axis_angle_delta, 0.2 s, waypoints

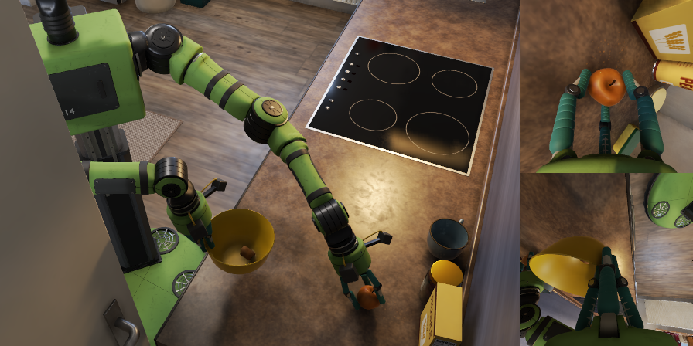R 477 178 134, 9 21 -97, -45 -86 -22, 7. L 683 495 37, 50 27 -82, 69 44 57, 54. Camera 1130 57 1095, -63 24 -74, 36 93 0

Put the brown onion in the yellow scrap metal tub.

right position: -0.7 1.2 0.3; rotation: 0.71 0.04 0.70 1.3; gripper: 0.0
left position: -1.9 -2.1 3.6; rotation: -0.76 0.63 0.16 6.4; gripper: 4.5
